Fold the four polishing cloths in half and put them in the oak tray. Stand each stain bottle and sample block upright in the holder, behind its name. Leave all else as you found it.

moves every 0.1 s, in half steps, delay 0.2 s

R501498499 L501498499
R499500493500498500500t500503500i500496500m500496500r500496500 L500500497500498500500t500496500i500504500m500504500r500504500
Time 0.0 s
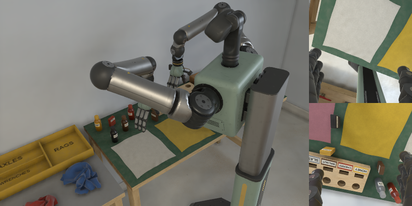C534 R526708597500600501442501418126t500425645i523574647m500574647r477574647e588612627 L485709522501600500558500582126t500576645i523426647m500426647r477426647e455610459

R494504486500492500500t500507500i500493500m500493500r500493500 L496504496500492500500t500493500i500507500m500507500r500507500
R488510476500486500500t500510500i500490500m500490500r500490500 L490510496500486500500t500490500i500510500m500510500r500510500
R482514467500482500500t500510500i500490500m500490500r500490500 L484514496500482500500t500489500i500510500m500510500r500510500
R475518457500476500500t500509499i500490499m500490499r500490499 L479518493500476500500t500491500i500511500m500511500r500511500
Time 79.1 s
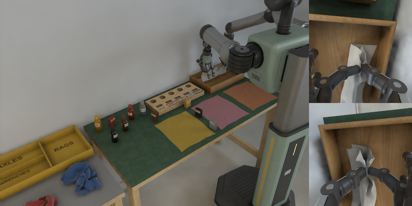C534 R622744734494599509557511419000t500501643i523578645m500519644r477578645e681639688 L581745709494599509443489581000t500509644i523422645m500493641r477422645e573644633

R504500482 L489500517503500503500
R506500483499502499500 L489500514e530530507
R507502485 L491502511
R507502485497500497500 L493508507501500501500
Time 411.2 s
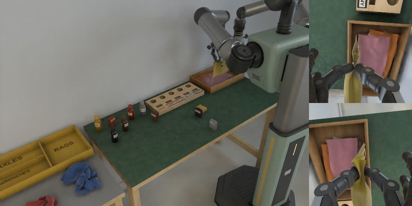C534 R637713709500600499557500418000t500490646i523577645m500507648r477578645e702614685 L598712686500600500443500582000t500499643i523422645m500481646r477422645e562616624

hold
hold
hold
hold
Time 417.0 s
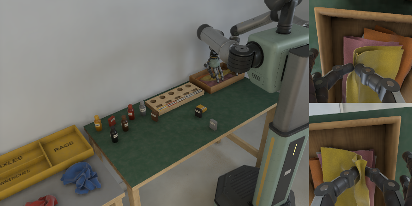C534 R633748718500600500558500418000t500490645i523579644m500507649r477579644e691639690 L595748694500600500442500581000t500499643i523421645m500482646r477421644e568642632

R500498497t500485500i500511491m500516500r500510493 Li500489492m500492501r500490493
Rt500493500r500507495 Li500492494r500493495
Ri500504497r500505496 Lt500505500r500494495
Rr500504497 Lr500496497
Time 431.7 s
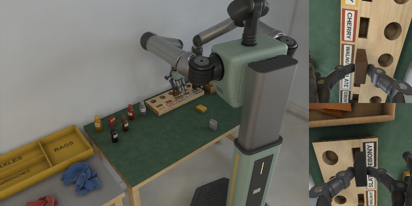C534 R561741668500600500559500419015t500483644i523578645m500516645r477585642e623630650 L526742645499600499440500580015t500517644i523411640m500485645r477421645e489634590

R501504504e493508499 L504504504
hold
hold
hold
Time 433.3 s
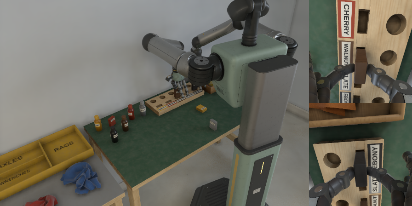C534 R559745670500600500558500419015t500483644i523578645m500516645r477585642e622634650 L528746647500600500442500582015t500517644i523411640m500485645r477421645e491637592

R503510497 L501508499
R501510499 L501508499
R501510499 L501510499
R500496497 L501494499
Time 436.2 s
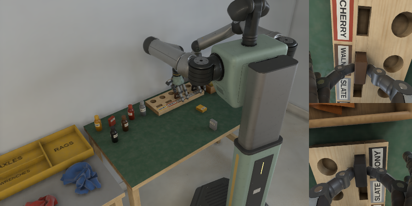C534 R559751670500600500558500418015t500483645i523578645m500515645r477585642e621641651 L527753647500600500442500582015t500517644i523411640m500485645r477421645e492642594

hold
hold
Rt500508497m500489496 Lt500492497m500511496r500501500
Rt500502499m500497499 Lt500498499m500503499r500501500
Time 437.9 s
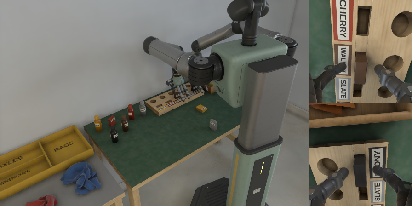C534 R560751670500600500558500418042t500470645i523598633m500529647r477601631e621641651 L527753647500600500442500582049t500534645i523404635m500467647r477402633e492642594

R501488499i500502498r500502498 L501486499r500499499
R501476499i500504496r500503498 L503472497i500496496r500499499
R503462497i500504497r500503497 L501456496i500498498r500497497
R504452493500502500500r500502498 L499448490
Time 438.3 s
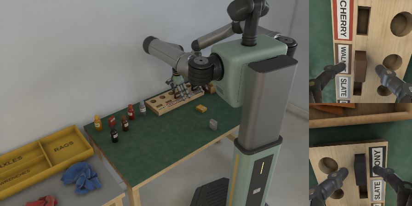C534 R559750670500600500558500418042t500470645i523599632m500529647r477600631e622641651 L527751647500600500442500582051t500535645i523399631m500467647r477400631e492641593

R506448486500506500500 L493446476499498501500i500497497
R506454472500512500500 L485454453499496501500r500497497
R509468455500522500500 L475468432500496500500r500498498
R510482439500528500500 L468480413500494500500
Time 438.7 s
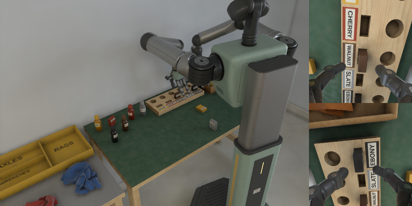C534 R560740668500600500555500417042t500470645i523603629m500529647r477603629e624635651 L526740643500600500442500581051t500535645i523400631m500467647r477400631e489635590

R512490432499532499500 L464484406500492500500r500496497e446488430
R513492431497532500500 L463486408500494500500e451488427
R513492431499532501500 L463490411500494500500r500497497
R515494429500532500500 L457492413499492501500r500499499
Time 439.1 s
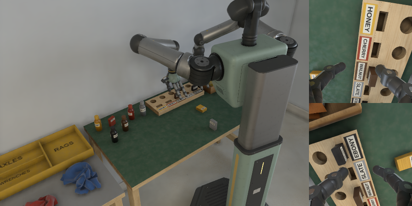C534 R562736655500600500536500407042t500470645i523603629m500529647r477603629e628633653 L518736625500600501438499578051t500535645i523399631m500467647r477399631e477631576

R513494431499532499500 L447494420499490501500
R513492431497534500500e497506500 L439496426500490500500
R512492432499534501500e496502499 L436498429499488499500
R513492431500532500500 L433500431497488500500
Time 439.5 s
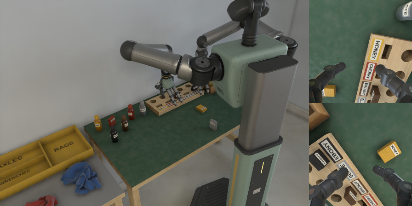C534 R565735640500600500512500401042t500470645i523603629m500529647r477603629e630634653 L507734607499600501433499574051t500535645i523399631m500467647r477397629e467631557

R515492432499532499500e487494496 L433500431499490501500
R515492432497532500500e483482491 L433498431500490500500
R515494429497532500500e480490491 L434498430500488500500
R515498427499532499500e477502494 L434500430499488501500
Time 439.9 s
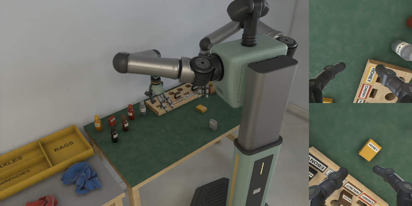C534 R567734625500600500487500401042t500470645i523603629m500529647r477603629e629634653 L491735592500600500427500568051t500535645i523399631m500467647r477397629e461635534

R516500425499532499500 L433500431499488501500
R516502428499530499500 L437500436499490501500
R513502442500524500500 L451498450500492503500
R509500458500518500500e477502491 L462498464500494503500
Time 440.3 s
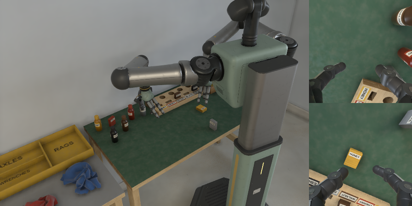C534 R570734610500600500463500407042t500470645i523603629m500529647r477603629e624633651 L476735577500600500421500561051t500535645i523399631m500467647r477397629e461642511

R510500465499516501500e479486487 L466498471499494501500
R512500463499516501500e478484486 L466498471
R512502452499520499500e470494481 L451498467500494500500e509508469
R513502436499524499500e462506481 L434496461500492500500e510500468
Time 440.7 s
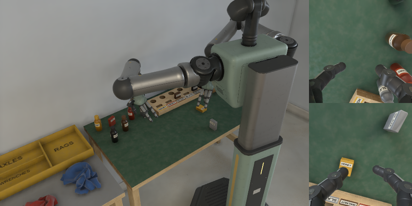C534 R572734600499600500450500413042t500470645i523603629m500529647r477603629e618633649 L467735569500600500418500558051t500535645i523399631m500467647r477397629e464648499

R513502428500528500500e456514476 L420498455499492501500e512494475
R516502425500532500500e451516470 L416496460500494503500e509494483
R516506428499530499500 L418498462499494501500e506498492
R516510434499526499500 L421496465501492501500e501502496
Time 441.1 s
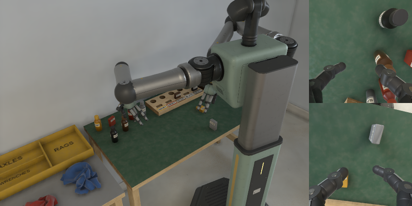C534 R574735587500600500435500424042t500470645i523603629m500529647r477603629e610634644 L452735561500600500416500554051t500535645i523399631m500467647r477397629e467649492

R513518448500522500500 L434498470501494501500
R510524462500516500500 L447498474499496501500
R509522475499508501500 L463496480499496501500
R507518487499504501500e494530497 L476496487
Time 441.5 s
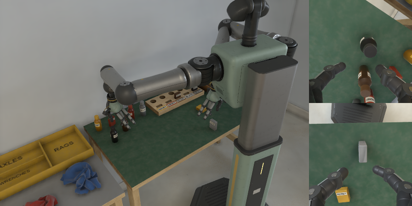C534 R576738574500600501422500438042t500470645i523603629m500529647r477603629e600638637 L435735553500600500413500550051t500535645i523399631m500467647r477397629e468649490

R506512494500502500500e497524500 L489498494
R503504497e497512497 L497498497
hold
hold
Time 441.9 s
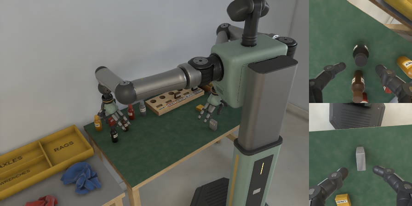C534 R577742572500600500420500441042t500470645i523603629m500529647r477603629e597644636 L430735552500600500413500548051t500535645i523399631m500467647r477397629e467648491

hold
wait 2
L506496500
R503500500
hold
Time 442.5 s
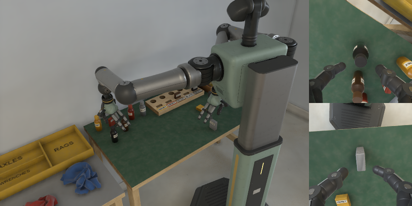C534 R577742571500600500420500441042t500470645i523603629m500529647r477603629e597644635 L430735551500600500413500548051t500535645i523399631m500467647r477397629e467648491

L503498500
hold
R504500499
R503508500
R503520500
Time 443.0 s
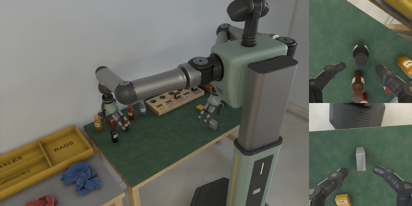C534 R577742572500600500420500441042t500470645i523603629m500529647r477603629e597644636 L430735552500600500413500548051t500535645i523399631m500467647r477397629e467648491

R500532500
R500540500
R501540499
R500534500
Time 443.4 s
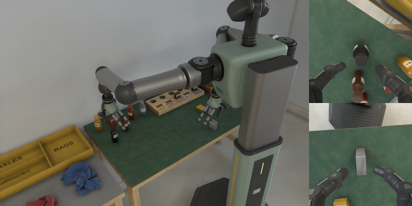C534 R577748572500600500420500440042t500470645i523603629m500529647r477603629e597647635 L430735552500600500413500548051t500535645i523399631m500467647r477397629e467648491

R501522499
R504514499
hold
hold
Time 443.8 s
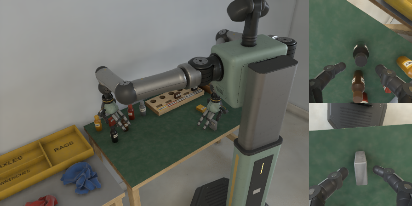C534 R577754572500600500420500440042t500470645i523603629m500529647r477603629e597653635 L430735552500600500413500548051t500535645i523399631m500467647r477397629e467648491

Rm500499500
Rt500503500m500496500
Rt500507500m500492500
Rt500510500m500490500
Rt500512500m500489500
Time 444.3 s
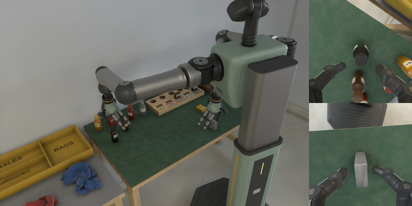C534 R577755572500600500420500440039t500471645i523603629m500527647r477603629e597653635 L430735551500600500413500548051t500535645i523399631m500467647r477397629e467648491

Rt500507500m500495500
Rt500505500m500495500
Rt500501500m500497499
Rt500505498i500497503m500489496r500497503
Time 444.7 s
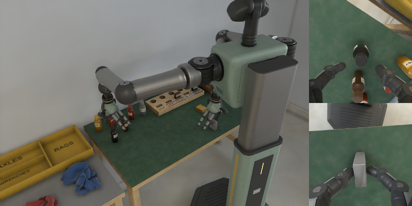C534 R577755572500600500420500440019t500481645i523603629m500517647r477603629e597653635 L430735551500600500413500548051t500535645i523399631m500467647r477397629e467648491

Rt500510496i500494505m500483493r500494505
Rt500512495i500494505m500481492r500494505
Rt500513495i500494505m500481492r500494505
Ri500494505r500494505
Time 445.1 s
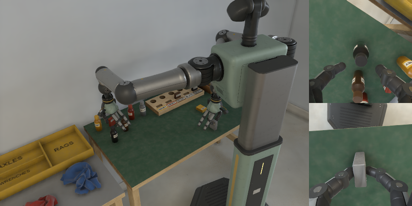C534 R577755572500600500420500440015t500482644i523599632m500515646r477599632e597653635 L430735552500600500413500548051t500535645i523399631m500467647r477397629e467648491

Rt500512496i500494505r500494505
Ri500494504r500493505
hold
Ri500497502
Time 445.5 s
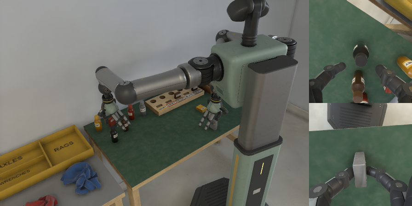C534 R577755572500600500420500440015t500482644i523592638m500515646r477593638e597653635 L430735552500600500413500548051t500535645i523399631m500467647r477397629e467648491

Ri500495503r500498501
R500492500
R500480500i500497502r500498501
R499468504i500498501r500497502
R497458511500496500500
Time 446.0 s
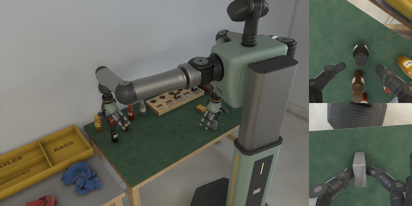C534 R577754572500600500420500440015t500483644i523586642m500515646r477588641e597653635 L430735552500600500413500548051t500535645i523399631m500467647r477397629e467648491

R488456531500486500500
R481464552500476500500i500499501
R475468572500468500500
R472470580501464501500
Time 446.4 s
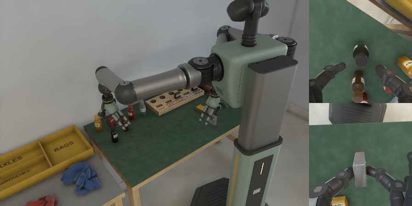C534 R575746575500600500423500437015t500483644i523584643m500515646r477585642e599647637 L430735551500600500413500548051t500535645i523399631m500467647r477397629e467648491

R472474583501462501500i500503498r500501499e542458523
R472478580500460500500e537462517
R472484575500460500500e531470514
R474490570501462501500i500500499r500498501e523482512
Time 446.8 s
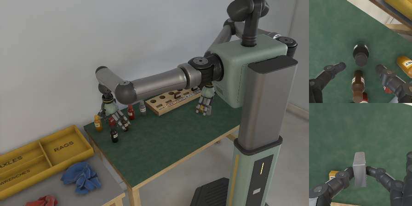C534 R569740592500600500442500419015t500483644i523584643m500515646r477585643e610638644 L430735552500600500413500548051t500535645i523399631m500467647r477397629e467649491

R478494569501460501500e520484509
R480498568501460501500i500497501r500497502
R478498566501460501500i500494503r500497501
R475496566501460501500
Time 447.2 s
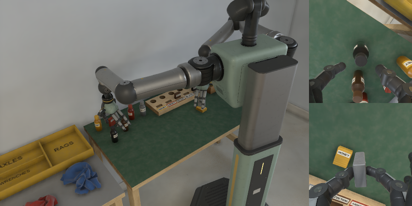C534 R563737608500600499468500405015t500483644i523585642m500515646r477584643e616633647 L430735552500600500413500548051t500535645i523399631m500467647r477397629e467648491

R477496568501462501500t500512495i500494503r500499500
R478496566501462501500r500497501
R480498565501462501500
R477498568501460501500e489486491
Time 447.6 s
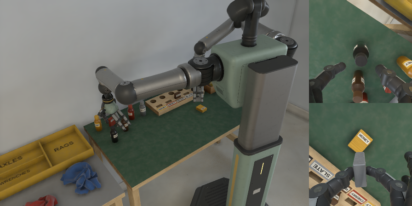C534 R557737623500600499498499400015t500483644i523580644m500515646r477581644e618630648 L430735552500600500413500548051t500535645i523399631m500467647r477397629e467649491

R477496568503460500500
R478496566503460500500
R477496568501460501500
R477496568501460501500
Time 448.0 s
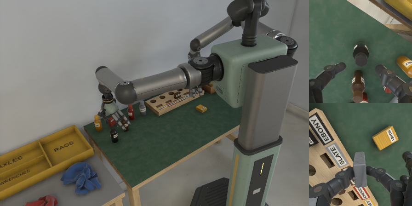C534 R552736638500600500527500404015t500483644i523578645m500515646r477578645e616627646 L430735552500600500413500548051t500535645i523399631m500467647r477397629e467648491

R480504562501466501500
R484516555501478501500
R485526542501488501500
R491530528e479540496
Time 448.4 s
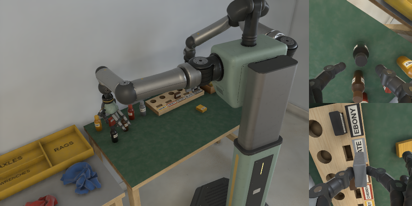C534 R547737652500600500553499415015t500483644i523578645m500515646r477578645e612627644 L430735552500600500413500548051t500535645i523399631m500467647r477397629e467648491

R497526511e489538500
R503518503
hold
R504500499
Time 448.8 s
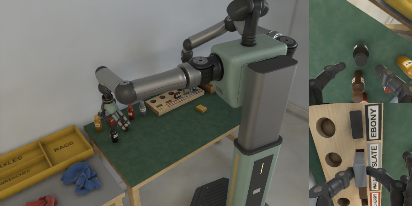C534 R544743659500600499557499418015t500483644i523578645m500515646r477578645e609634643 L430735552500600500413500548051t500535645i523399631m500467647r477397629e467648491

hold
hold
hold
R501502499500498500500
R501504496500496500500
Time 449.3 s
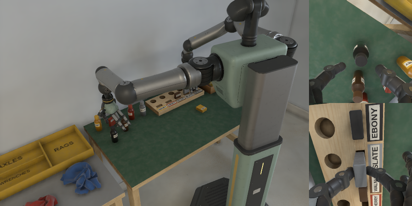C534 R544744659500600500557500418015t500483644i523578645m500515646r477578645e609635644 L430735551500600500413500548051t500535645i523399631m500467647r477397629e467648491

R503506494500496500500
R503506497
R503508497
R501508499
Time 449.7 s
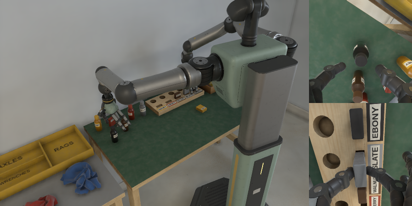C534 R544745658500600500559500419015t500483644i523578645m500515646r477578645e608636643 L430735551500600500413500548051t500535645i523399631m500467647r477397629e467648491

R503508500
R504508499
R503508497e499520501
R503508497e499524501
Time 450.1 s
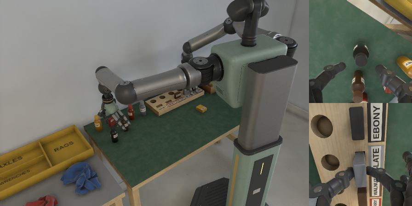C534 R544747659500600500559500419015t500483644i523578645m500515646r477578645e608637643 L430735552500600500413500548051t500535645i523399631m500467647r477397629e467648491

R503510500e494520497
R503510500
R503510497
R504508499
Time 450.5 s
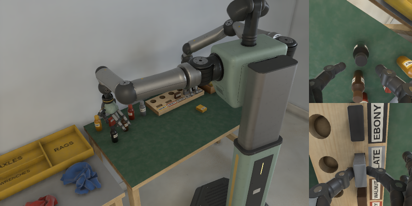C534 R544750659500600500559500419015t500483644i523578645m500515646r477578645e608641644 L430735552500600500413500548051t500535645i523399631m500467647r477397629e467648491

R503506500
R503504500
hold
hold
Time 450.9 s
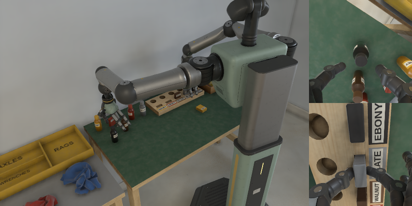C534 R544752659500600500559500419015t500483644i523578645m500515646r477578645e608642644 L430735551500600500413500548051t500535645i523399631m500467647r477397629e467648491

Rt500508497m500487495
R503502497t500502499m500496499
Rt500499500m500501500
hold
Rt500499500
Rt500499500m500501500
Rt500496500m500503500
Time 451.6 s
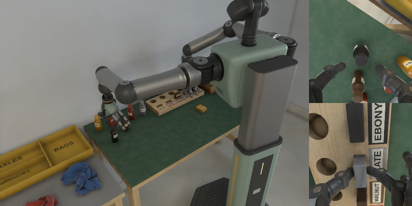C534 R544752658500600500559500419018t500481644i523578645m500517647r477578645e608643644 L430735552500600500413500548051t500535645i523399631m500467647r477397629e467648491

Rt500492500i500509495m500508500r500509495
Rt500489500i500515491m500511500r500516491
Rt500488500i500519488m500512500r500517490
Rt500487500i500516490m500512500r500515490
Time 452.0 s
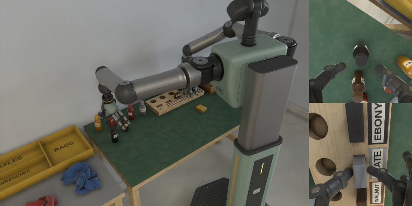C534 R544752658500600500559500419025t500478644i523579645m500520647r477580644e608643644 L430735551500600500413500548051t500535645i523399631m500467647r477397629e467648491

Rt500487500i500511492m500511500r500510493
Rt500489500m500510500r500506495
Ri500503497
Rr500502498
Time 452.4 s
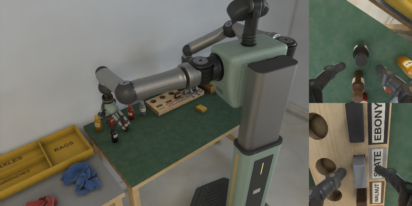C534 R544752658500600500559500419052t500464645i523599632m500534647r477600632e608643644 L430735552500600500413500548051t500535645i523399631m500467647r477397629e467648491

hold
R503496500r500503497
R503486500
R504474499
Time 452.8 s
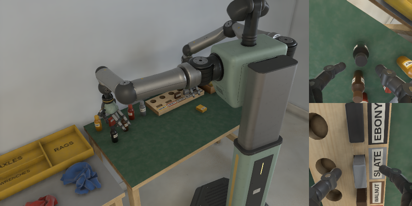C534 R544752658500600500559500419065t500458645i523602629m500540647r477600631e608643644 L430735552500600500413500548051t500535645i523399631m500467647r477397629e467648491

R503458497
R506448494501504501500
R511452483503512503500
R519464470503520506500
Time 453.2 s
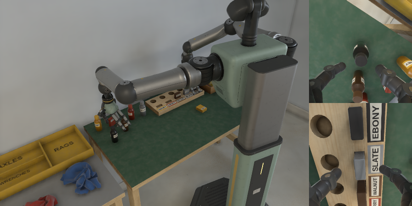C534 R544746658500600500559500419066t500457645i523602629m500540647r477600631e609639644 L430735552500600500413500548051t500535645i523399631m500467647r477397629e467648491

R526478461504528507500
R530488456506534509500
R530494451507536510500
R529494449507536510500
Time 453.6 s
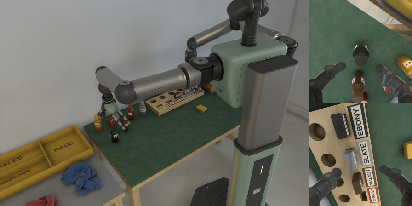C534 R548739652496600504544506410066t500457645i523602629m500540647r477600631e617634648 L430735551500600500413500548051t500535645i523399631m500467647r477397629e467648491

R529494449506536509500
R530494451506534509500e514500506
R530496451506534511500e508500503
R530498454506534511500
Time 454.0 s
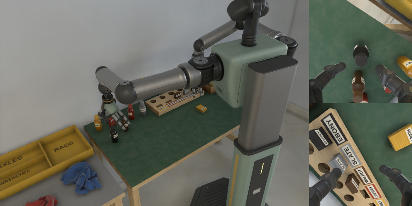C534 R554738641490599512517513402066t500457645i523602629m500540647r477600631e624635651 L430735551500600500413500548051t500535645i523399631m500467647r477397629e467648491

R527504456503534514500
R526510458503532517500
R524514459501532518500
R524516459503532520500
